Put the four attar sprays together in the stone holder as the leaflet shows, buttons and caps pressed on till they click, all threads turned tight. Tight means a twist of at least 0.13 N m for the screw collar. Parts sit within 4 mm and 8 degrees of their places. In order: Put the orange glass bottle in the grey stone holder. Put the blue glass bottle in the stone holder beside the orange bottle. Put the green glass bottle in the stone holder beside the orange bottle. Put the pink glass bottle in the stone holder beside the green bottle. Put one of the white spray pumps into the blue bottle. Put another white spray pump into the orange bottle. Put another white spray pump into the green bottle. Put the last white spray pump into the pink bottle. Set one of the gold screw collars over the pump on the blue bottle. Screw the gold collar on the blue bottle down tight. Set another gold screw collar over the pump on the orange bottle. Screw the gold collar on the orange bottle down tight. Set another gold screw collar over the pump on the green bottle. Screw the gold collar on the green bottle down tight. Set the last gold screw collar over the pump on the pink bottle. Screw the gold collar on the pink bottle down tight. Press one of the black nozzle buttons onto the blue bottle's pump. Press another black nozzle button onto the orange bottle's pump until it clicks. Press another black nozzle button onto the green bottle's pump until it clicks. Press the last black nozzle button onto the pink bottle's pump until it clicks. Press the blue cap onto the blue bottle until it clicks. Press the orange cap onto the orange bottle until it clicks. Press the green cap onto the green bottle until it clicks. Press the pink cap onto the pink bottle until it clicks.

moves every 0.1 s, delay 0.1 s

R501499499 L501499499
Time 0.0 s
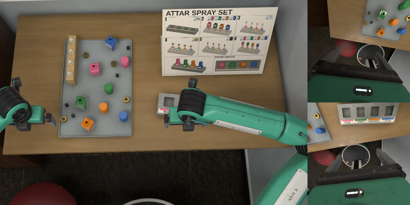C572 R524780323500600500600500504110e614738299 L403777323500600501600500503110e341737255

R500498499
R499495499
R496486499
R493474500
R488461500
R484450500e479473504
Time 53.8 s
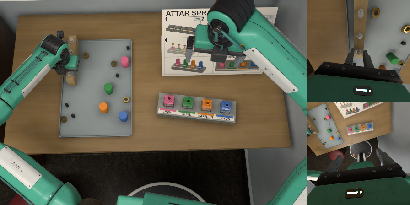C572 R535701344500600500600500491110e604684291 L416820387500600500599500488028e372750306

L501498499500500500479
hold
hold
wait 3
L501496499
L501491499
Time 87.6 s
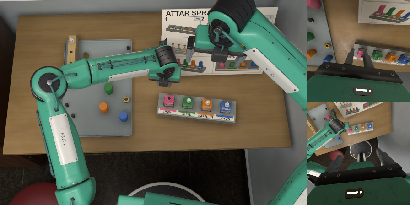C572 R535701343500600500600500491110e604684291 L504810375502600500599498488028e420735338

L443499531e467508489
L442499531e470509489
L442500530e473509489
L442500531e477509490
L443499531500500501500e482508492
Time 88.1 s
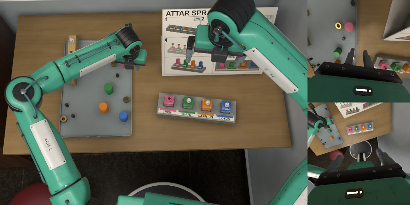C572 R535701343500600500600500491110e604684291 L476810390502600500599498488028e406738332

L443499531e485509493
L443498531e489508495
L443499531e493507497
L443499530
L444499530
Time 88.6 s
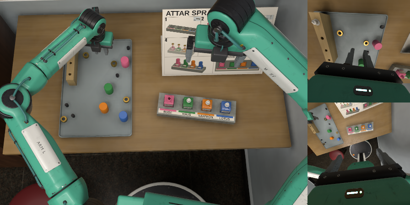C572 R535701343500600500600500491110e604684291 L445810407501600499599499488028e397742328

L446498530
L449498528
L458498523e513506510
L468499517501500502500
L482500511
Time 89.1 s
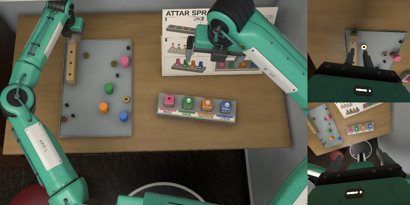C572 R535701344500600500600500491110e604684291 L419810422501600499599499488028e398747330

L491504505
L497504502
L500504500
hold
hold
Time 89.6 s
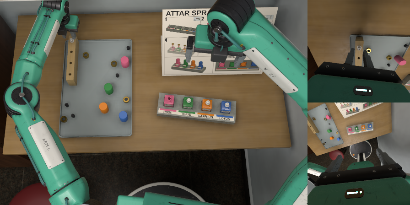C572 R535701343500600500600500491110e604684291 L415813424500600500599500488028e401749332

hold
hold
hold
hold
hold
L502498498
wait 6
L501506499
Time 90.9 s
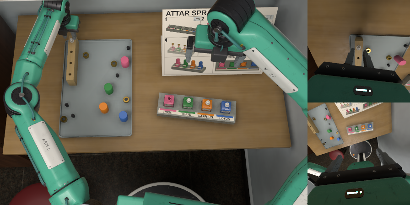C572 R535701344500600500600500491110e604684291 L415813424500600500599500488028e401749332

L501513500
L501516499
L501513499
L500508499
hold
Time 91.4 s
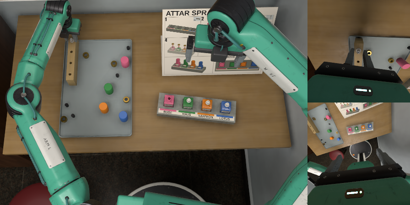C572 R535701344500600500600500491110e604684291 L415819424500600500599500488028e401752332

hold
L501498498500500500479
hold
hold
hold
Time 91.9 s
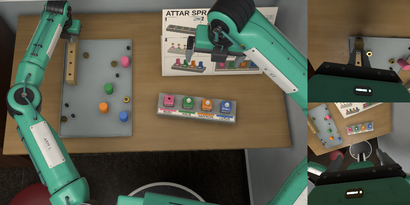C572 R535701343500600500600500491110e604684291 L415820424500600500599500488011e401753332

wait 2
L501495499
L501491499
L501480499
L501470498
L502463498e505484500
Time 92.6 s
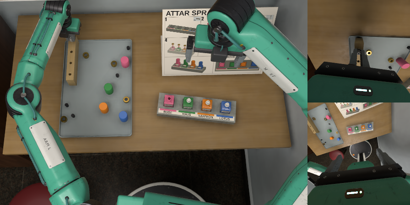C572 R535701344500600500600500491110e604684291 L415816425500600500599500488011e401751332

L503463497e506483501
L509472494
L516483489
L527491482
L538496476
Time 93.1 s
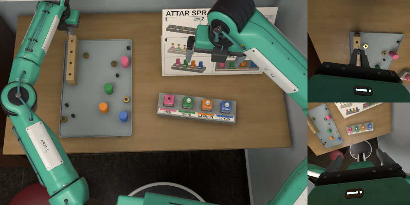C572 R535701344500600500600500491110e604684291 L420801421500600500599500488011e399743329

L547498470e493491492
L553499466e497490495
L556498464e500492498
L557499463e504494501
L557499463e508494504
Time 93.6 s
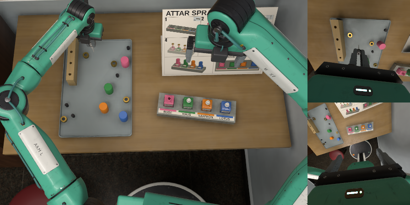C572 R535701343500600500600500491110e604684291 L445800405499600500599501488011e396737326

L557500464e512493506
L557499464e516492508
L558498464e519491509
L557498464
L557499464
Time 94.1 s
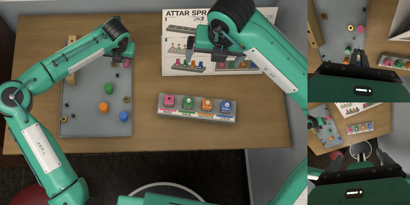C572 R535701343500600500600500491110e603684291 L472800388499600500599501488011e402734329

L557500464e529493513
L556500464e533491513
L554499465e534492512
L549498468e534494511
L540498474e529496509
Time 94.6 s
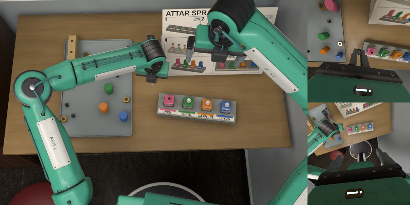C572 R535701343500600500600500491110e603684291 L504801368499600500599501488011e421728336

L530499480e523498507
L518502488e515501505
L509505494
L503506497
L501504498
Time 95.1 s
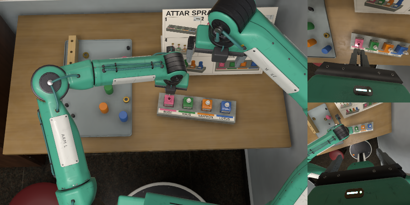C572 R535701343499600500600501491110e604684291 L515802361500600500599500488011e427728338

L500502499
hold
hold
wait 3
L499499499
hold
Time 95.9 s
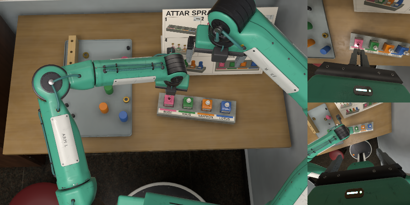C572 R535701343500600500600500491110e604684291 L515803361500600500599500488011e428728338

hold
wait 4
L500504498
L499509498
L499516498
L500519499
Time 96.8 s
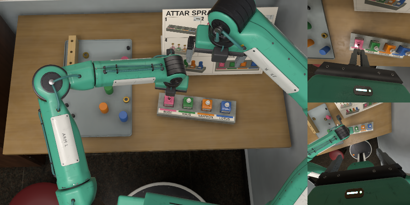C572 R535701343499600500600501491110e604684291 L515806361500600500599500488011e427729338

L500521499
L500520499e503510504
L500516499e504507503
L500511499e503505502
L500509499
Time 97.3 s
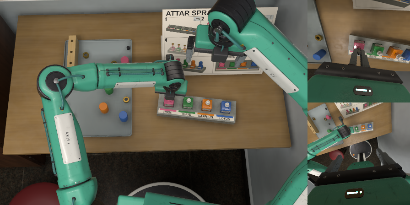C572 R535701343500600500600500491110e604684291 L515816361500600500599500488011e429734340

L500507499
hold
L500500499
hold
hold
L500500499500500500511
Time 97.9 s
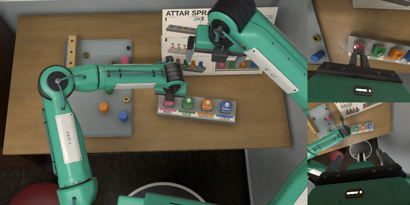C572 R535701343500600500600500491110e603684291 L515818361500600500599500488011e429735341

hold
hold
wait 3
L500496499
L500492499
L500484499
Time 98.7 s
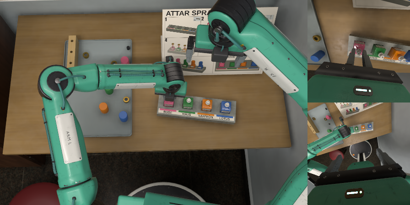C572 R535701344500600500600500491110e603684291 L515818361500600500599500488022e429735341

L498478499500502500520
L492480500500506500500
L486486501500512500500
L477492501500521500500e480501494
L470497501500528500500e473504492
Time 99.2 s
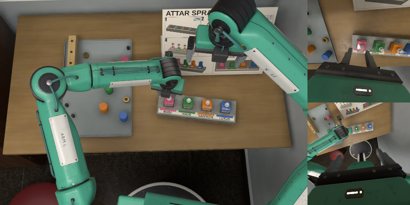C572 R535701343499600500600501491110e603684291 L511809361500600500597500475042e425732339

L463499502500534500500e467508490
L458500502500538500500e463509487
L456501503500540500500
L457504503500541500500
L459511502499539500500
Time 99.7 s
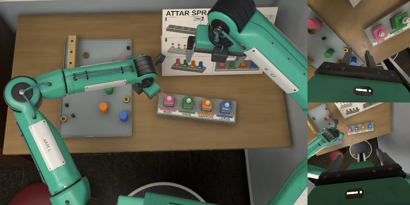C572 R535701343500600500600500491110e604684291 L490810363501600500561500421042e406736332

L461519502500537501500e472516486
L468527501500530501500e478516489
L475530501500524500500e485517493
L485529500500515500500
L492525500500508500500
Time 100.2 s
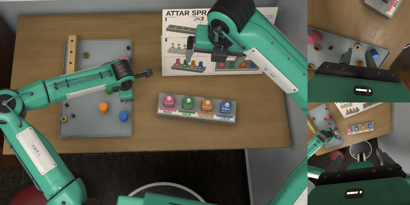C572 R535701343500600500600500491110e604684291 L473822364501600500510500401042e392745325

L497517499
L500508499
hold
L501499499
hold
hold
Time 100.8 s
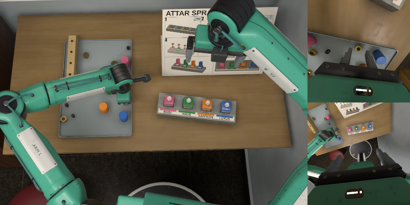C572 R535701343500600500600500491110e604684291 L472829364500600500506500400042e391749325

hold
L501499499
hold
L502499499
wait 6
L500506499
L500513499
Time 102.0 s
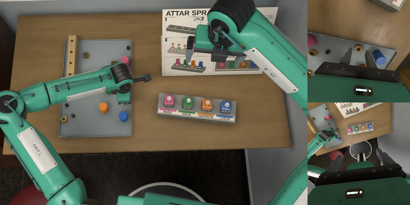C572 R535701343500600500600500491110e604684291 L472829364500600500506500400042e391749325

L500516500
L500514500
L500508499
hold
hold
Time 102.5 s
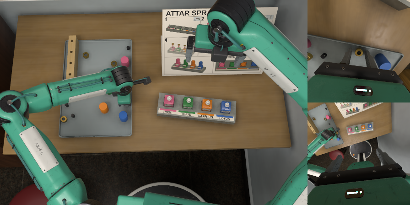C572 R535701344500600500600500491110e604684291 L472836365500600499506499400042e392752326

L501499499501500501472
hold
L501499499500501500500
hold
L500499499
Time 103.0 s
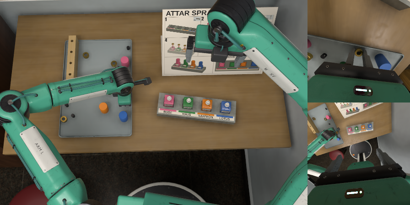C572 R535701343500600500600500491110e604684291 L472836365500600500506500400025e392752326

hold
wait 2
L501496499500499500500
L503491499500498500500e502495501
L508481499500494500500e506490503
L515471498500489500500e510486505
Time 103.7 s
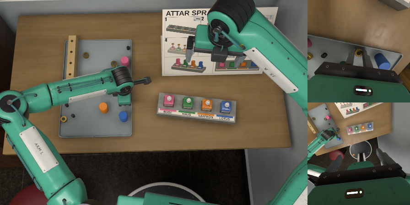C572 R535701344500600500600500491110e604684291 L472834365500600500507500400025e392751326

L526462496500481501500e517481509
L536459495500474501500e526478513
L546461495500467500500e534476516
L551466494500462500500
L553476494500460500500
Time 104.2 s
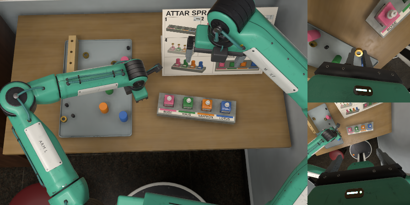C572 R535701343500600500600500491110e603684291 L487816363500600500544500410025e402741331

L553487494501460500500
L554495494501460500500e549490516
L554498493501459500500e552490514
L554499493500459500500e552492511
L553499493500459499500e551494508
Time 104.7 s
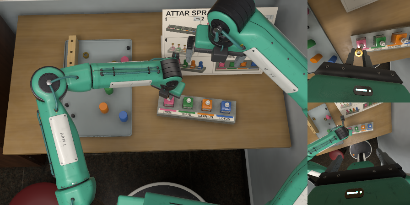C572 R535701344500600500600500491110e603684291 L515810360499600500593501463025e427733340

L553500494501460499500e553496506
L553499494501460500500e553496503
L553499493501459500500e553497500
L553499494501459500500e553498497
L551499494501460499500e552500495
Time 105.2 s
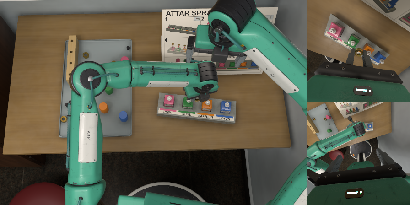C572 R535701343500600500600500491110e603684291 L543810357499600499593501536025e456730342

L549499494501462499500e549500492
L542499495501467499500e543501491
L534500495501474500500
L522502497501482500500
L513504498500489499500
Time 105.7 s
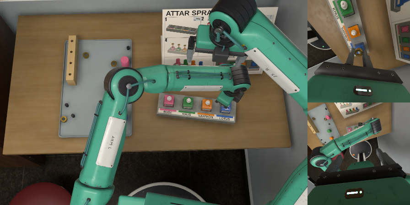C572 R536701343499600500600501491110e603684291 L568810354499600500554501584025e480729338

L505505499500495499500
L500504499
L499502499
L499500499
hold
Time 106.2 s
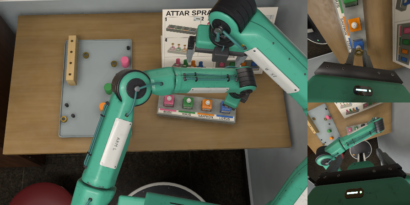C572 R536701343499600500600501491110e603684291 L571812354500600500545500589025e484731337

hold
hold
hold
L497499499
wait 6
L499505499
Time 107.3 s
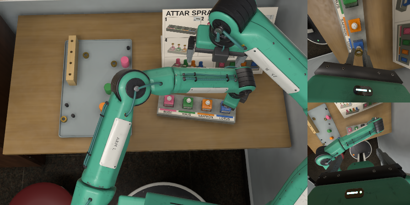C572 R536701343499600500600501491110e603684291 L571812354500600500545500589025e483731337

L499510498
L500512498501500499500
L500510499
L499510499
L499509499
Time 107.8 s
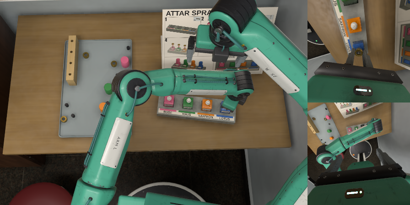C572 R536701343499600500600501491110e603684291 L571818354501600501545499589025e483733338

hold
hold
hold
L499502499500514501500e501503500
L499502499500531501500
L499502499500546500500
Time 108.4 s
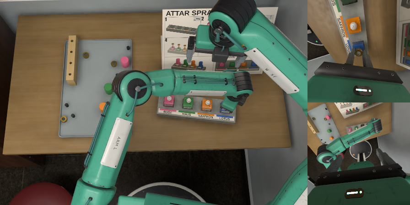C572 R536701343499600500600501491110e603684291 L571819354501600501551499586025e484735338

L499502499500555500500e496513505
L499502499500559500500
L499502499500560501500e498514504
L499502500500560501500
L499502500500561500500e498514504
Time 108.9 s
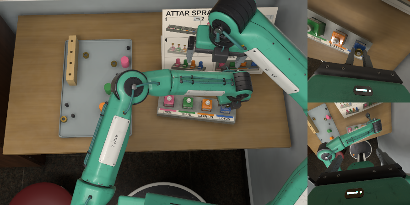C572 R536701343499600500600501491110e604684291 L571819354501600501600499508025e482740340

L499502499500561500500
L499502499500560500500e499512503
L499502499500560501500
L499502499500560501500e500511502
L499502499501561500500
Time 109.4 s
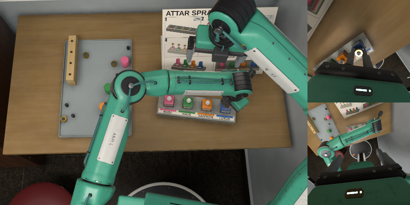C572 R535701343499600500600501491110e604684291 L571819354501600500553500415025e480746342

L499502499500561500500e500508501
L499502499500560501500
L499502499501560501500
L499502499500561500500e500510502
L499502499500561500500
